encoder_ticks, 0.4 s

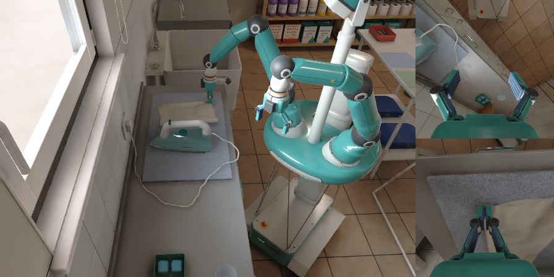R joints 68 5 118 -12 39 -15, 182 -548 32, 0 0 -100, 71 71 0, 2. L joints -43 36 55 -15 102 41, 437 -33 324, 0 0 -100, 0 100 0, 96. Torso joints 516. Camera 1228 376 1080, -54 -48 -69, -67 74 1
2821,2105,3391,1914,2492,1878,2,1562,2460,2671,1877,3213,2517,96,516

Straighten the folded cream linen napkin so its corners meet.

2801,2093,3395,1907,2504,1901,0,1562,2459,2671,1877,3213,2517,96,516
